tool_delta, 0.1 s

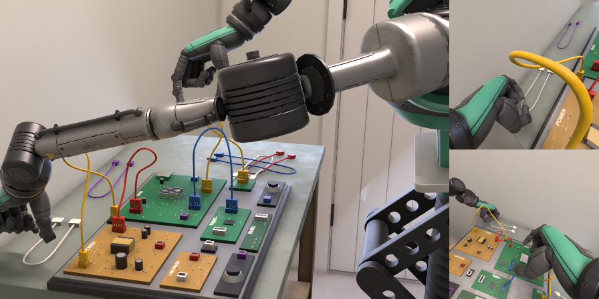R -44 285 1108, -10 93 -36, -96 0 27, 32, tips 15 14 124, 15 79 125, 6 44 74, -10 40 66, -22 39 60. L -291 471 943, 16 97 17, 69 0 -72, 6, tips 18 -32 107, 18 -62 108, 6 -44 74, -10 -40 66, -21 -39 60. Base. Camera 514, 0 32 95, 100 0 0

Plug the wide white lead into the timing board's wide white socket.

R500500500500500500499t500500500i500500500m500500500r500500500l500500500 L500500503500500498501t500500500i499500500m499500500r499500500l500501500 B500500500
